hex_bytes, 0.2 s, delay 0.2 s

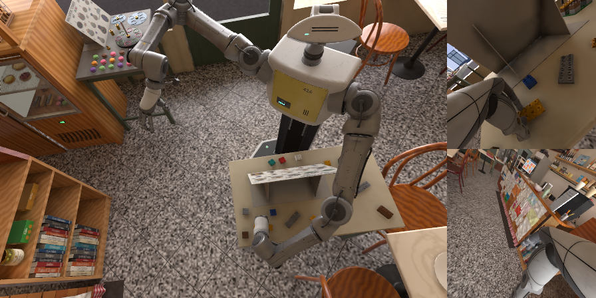R -362 791 570, 0 100 0, -58 0 -82, 104, tips 9 -10 133, 25 112 135, 6 113 135, -11 113 131. L 67 1257 188, 0 100 0, -4 0 -100, 5, tips 17 -36 123, 18 -67 124, 7 -47 76, -11 -43 68. Base. Camera 1268, -10 88 46, 99 11 0

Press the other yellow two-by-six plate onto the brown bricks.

80080080080080080000080080080080080080080080080080080080081B7F4731800800800FE88008008008008008008018007E98007F37F0800800800
